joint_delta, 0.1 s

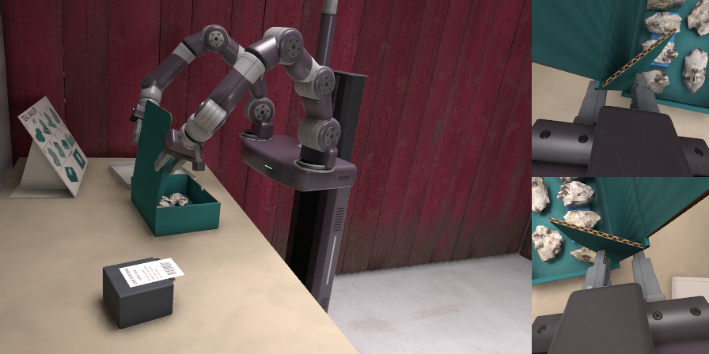R joints 15 19 27 94 59 48 -153, 509 -158 202, 30 59 -75, 94 -4 35, 29. L joints 8 19 26 95 62 45 -150, 514 108 203, 29 -59 -75, -94 -3 -34, 31. Torso joints 674. Base. Camera 858 1165 551, -51 -80 -30, -86 50 11

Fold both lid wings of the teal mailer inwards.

R507451547546557474400487 L508450551543569481392488 B500500500
